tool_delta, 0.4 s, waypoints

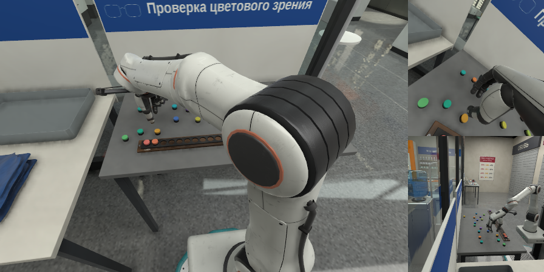R -216 486 570, 0 100 3, -14 -3 99, 34, tips 21 38 177, 34 94 179, 9 94 178, -14 58 93, -30 56 84. Base. Camera 564, 0 73 68, 100 0 0

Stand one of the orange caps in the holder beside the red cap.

R507624522499500502499t500500500i500501500m500499500r500499501l500500500 B500500500
